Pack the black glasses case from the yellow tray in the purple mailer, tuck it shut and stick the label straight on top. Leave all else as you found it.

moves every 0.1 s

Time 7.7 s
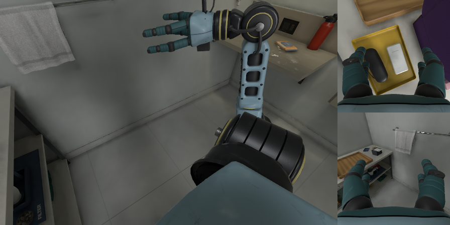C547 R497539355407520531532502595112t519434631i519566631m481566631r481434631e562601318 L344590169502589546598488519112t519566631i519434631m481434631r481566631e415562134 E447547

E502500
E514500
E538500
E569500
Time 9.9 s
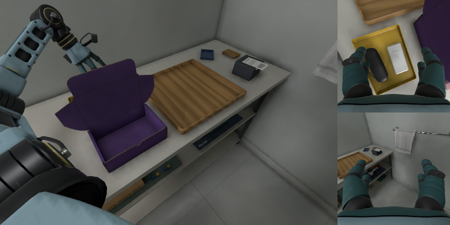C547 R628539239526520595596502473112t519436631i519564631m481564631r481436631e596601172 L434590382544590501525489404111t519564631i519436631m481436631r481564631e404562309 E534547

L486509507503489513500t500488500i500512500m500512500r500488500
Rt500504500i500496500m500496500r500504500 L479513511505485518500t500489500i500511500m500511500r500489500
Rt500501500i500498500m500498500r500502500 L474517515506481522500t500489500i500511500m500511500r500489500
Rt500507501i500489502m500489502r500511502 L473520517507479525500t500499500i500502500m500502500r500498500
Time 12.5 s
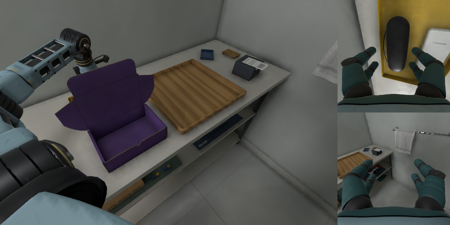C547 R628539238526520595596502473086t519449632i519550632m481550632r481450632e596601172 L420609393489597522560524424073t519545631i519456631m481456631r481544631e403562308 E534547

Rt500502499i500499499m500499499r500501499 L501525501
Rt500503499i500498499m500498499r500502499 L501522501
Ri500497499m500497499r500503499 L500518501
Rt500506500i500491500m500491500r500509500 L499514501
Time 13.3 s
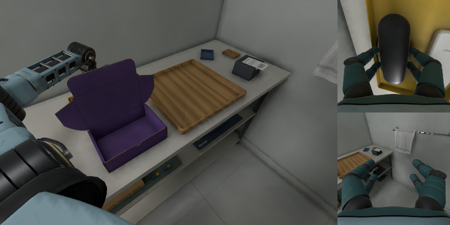C547 R628539238526520595596502473077t519453631i519546631m481546631r481454631e596601172 L420621394490597522559524423058t519537631i519462631m481462631r481538631e404563308 E534547

Lt500498500i500505500m500505500r500495500
Lt500491499i500516498m500515498r500485498
R499500500 Lt500485496i500526494m500526494r500475494
Lt500482496i500529493m500529493r500472493
hold
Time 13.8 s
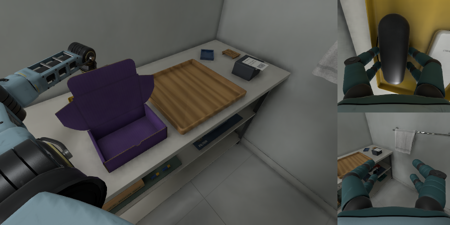C547 R628539239526520595596502473077t519453631i519546631m481546631r481454631e596601172 L420621394490597522559524423055t519535631i519464631m481464631r481536631e404563309 E534547

Lt500484497i500528493
Rt500505500i500495500m500495500r500505500
hold
Rt500505500
Rt500505500i500495500m500495500r500505500
Rt500505500i500495500m500495500r500505500
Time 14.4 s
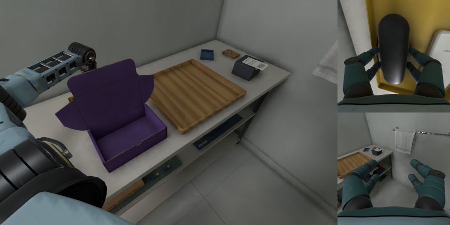C547 R628539239526520595596502473067t519459631i519542631m481542631r481458631e596601172 L420621394490597522559524423054t519535631i519464631m481464631r481535631e404563309 E534547

Ri500495500m500495500r500505500
Rt500505500i500493500m500493500r500507500
Rt500501500i500499500m500499500r500501500
Ri500499500m500499500r500501500 L500500499
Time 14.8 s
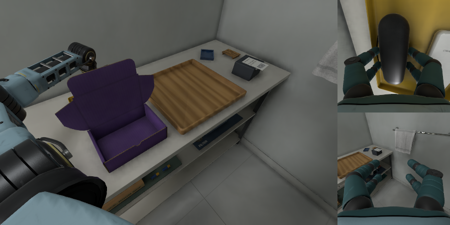C547 R628539239526520595596502473057t519464631i519536631m481536631r481464631e596601172 L420621394490597522559524423054t519535631i519464631m481464631r481535631e404563309 E534547

Ri500501500m500501500r500499500 L500498499
L500495499
L499489499
L499482498500501500500
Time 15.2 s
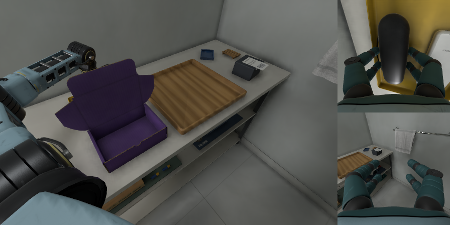C547 R628539239526520594596502473057t519463631i519536631m481536631r481464631e596601172 L420621394490597522559524423054t519535631i519464631m481464631r481535631e404563308 E534547

L498471496499504500500
L497463494498509500500
L494456491497514500500
L492455489496517500500
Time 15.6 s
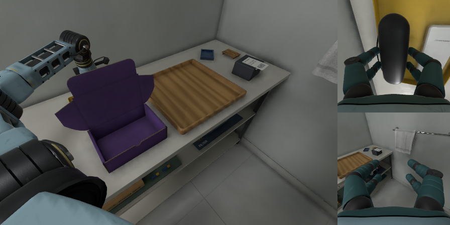C547 R628539238526520595596502473057t519463631i519536631m481536631r481464631e596601172 L419609393492597521553523418054t519535631i519464631m481464631r481535631e403562307 E534547

L492462488497516500500
L493472490497513500500
L496483493498508500500
hold
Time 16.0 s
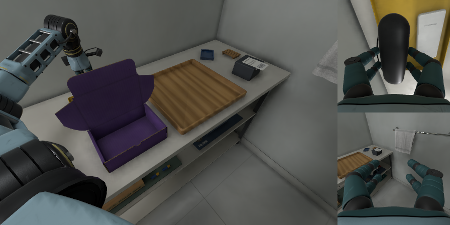C547 R628539239526520595596502473057t519463631i519536631m481536631r481464631e596601172 L417599390495598519539520410054t519535631i519464631m481464631r481535631e402563307 E534547

hold
hold
hold
B500499502
B500497508
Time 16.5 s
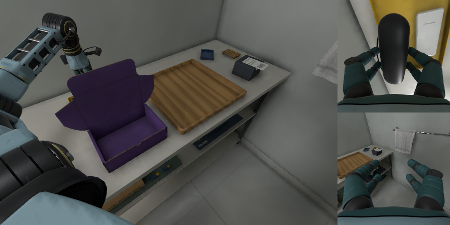C547 R628539238526520594596502473057t519463631i519536631m481536631r481464631e596601172 L417598389495598519538519409054t519535631i519464631m481464631r481535631e402563307 E534547

B501494516
B501491526
B502488535
B502485543
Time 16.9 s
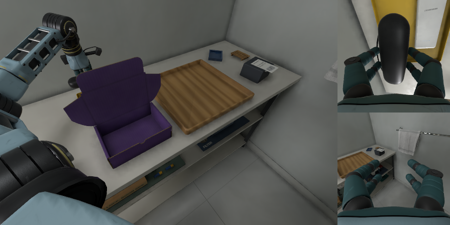C547 R628539239526520594596502473057t519463631i519536631m481536631r481464631e597601173 L417599389495598519538519409054t519535631i519464631m481464631r481535631e402563305 E534547

B503482550
B503479557
B503477564
B504476570
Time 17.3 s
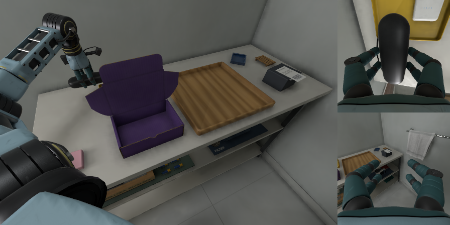C547 R628539239526520594596502473057t519463631i519536631m481536631r481464631e596601172 L417599389495598519538519409054t519535631i519464631m481464631r481535631e402563307 E534547

B505474575
B505472579
B505471582
B505471585
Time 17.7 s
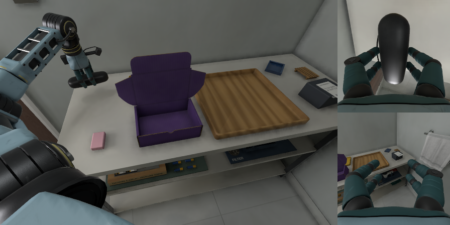C547 R628539239526520594596502473057t519463631i519536631m481536631r481464631e596601172 L417598389495598519538519409054t519535631i519464631m481464631r481535631e402563307 E534547

B505470586
B505470586
B505470585
L500499499 B505471583
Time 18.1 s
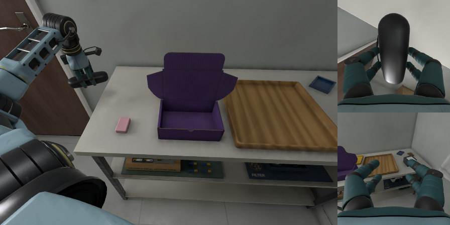C547 R628539239526520595596502473057t519463631i519536631m481536631r481464631e596601172 L417598389495598519538519409054t519535631i519464631m481464631r481535631e402563307 E534547

B505471580
B505473577
B505475573
B504477568
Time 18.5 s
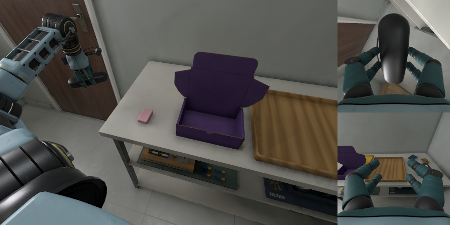C547 R628539239526520595596502473057t519463631i519536631m481536631r481464631e596601172 L417598390495598519538519410054t519535631i519464631m481464631r481535631e402563307 E534547

B503478561
B502481554
B502483546
B502486539
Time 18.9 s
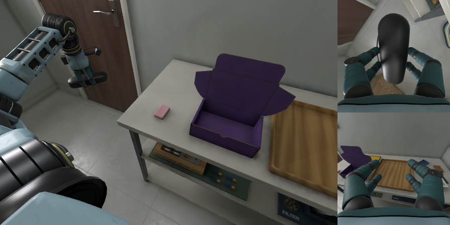C547 R628539239526520595596502473057t519463631i519536631m481536631r481464631e597601173 L417598389495598519538519410054t519535631i519464631m481464631r481535631e401563305 E534547

B502489531
B501493522
B501496512
hold
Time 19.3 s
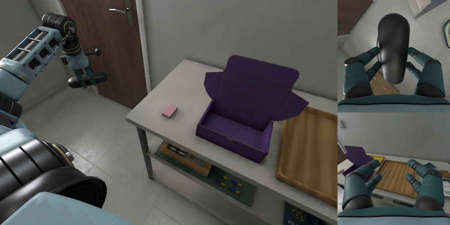C547 R628539239526520595596502473057t519463631i519536631m481536631r481464631e596601172 L417598389495598519538519409054t519535631i519464631m481464631r481535631e402563306 E534547

hold
hold
hold
hold
hold
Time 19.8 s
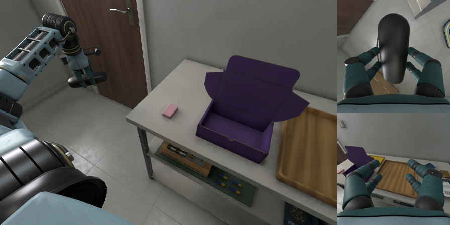C547 R628539238526520595596502473057t519463631i519536631m481536631r481464631e596601172 L417599389495598519538519409054t519535631i519464631m481464631r481535631e402563307 E534547

Le502506501
Rt500501500i500499500m500499500r500501500 Le504511502
R499500502500499500500t500505500i500495500m500495500r500505500 L504500496500501500500
R497500508499497500500 L511501491500502500500
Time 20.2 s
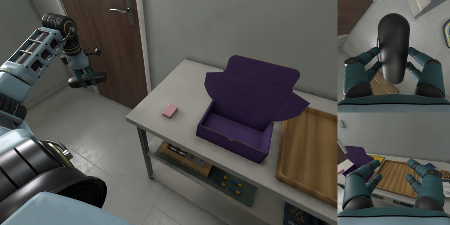C547 R628539239525520595597502474053t519465631i519535631m481535631r481465631e596601172 L417599389495598519538519409054t519535631i519464631m481464631r481535631e403566307 E534547

R493501519498495499500t500505500i500495500m500495500r500505500 L523503483499504500500
R489501530497492499500t500505500i500495500m500495500r500505500 L535505474498507500500
R486501540496489499500t500505500i500495500m500495500r500505500 L546506467498509500500
R484501546496487499500t500505500i500495500m500495500r500505500 L553507462498511500500e497512491
